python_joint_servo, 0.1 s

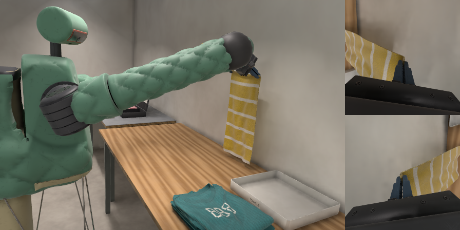R joints 115 22 -104 80 62 -62 -21, 1042 -21 554, 83 0 -56, -56 0 -83, 4. L joints 88 34 -61 85 45 -77 -46, 1042 203 564, 83 0 -56, 56 0 83, 3. Torso joints 692. Base. Camera 29 -1081 644, 43 87 -23, 90 -43 5
right.servo_j([2.000, 0.389, -1.814, 1.404, 1.077, -1.075, -0.362])
right.gripper.move(0.004)
left.servo_j([1.536, 0.593, -1.070, 1.488, 0.780, -1.337, -0.802])
left.gripper.move(0.003)
torso.move(0.692)
base.move(0.000, 0.000, 0.000)

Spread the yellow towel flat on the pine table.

right.servo_j([1.998, 0.388, -1.814, 1.401, 1.075, -1.073, -0.362])
right.gripper.move(0.000)
left.servo_j([1.536, 0.591, -1.071, 1.484, 0.778, -1.334, -0.802])
left.gripper.move(0.000)
